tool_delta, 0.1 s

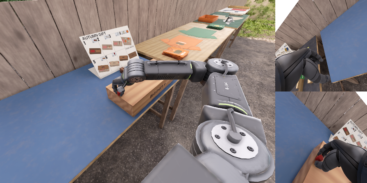R -92 397 415, -4 100 4, -75 -5 66, 16, tips 15 26 104, 19 55 105, 5 54 104, -9 36 47, -18 35 43. L -499 312 -202, 0 100 0, 89 0 -45, 44, tips 13 -11 105, 17 -67 105, 3 -68 105, -11 -68 102, -24 -70 92. Base. Head -40 43. Camera 504, 0 68 73, 100 0 0

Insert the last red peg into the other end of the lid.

R500500500500500500508t499495500i500503500m500504500r500499503l500500501 L500500500500500500501t500500500i500500500m500500500r500500500l500500500 B500500500
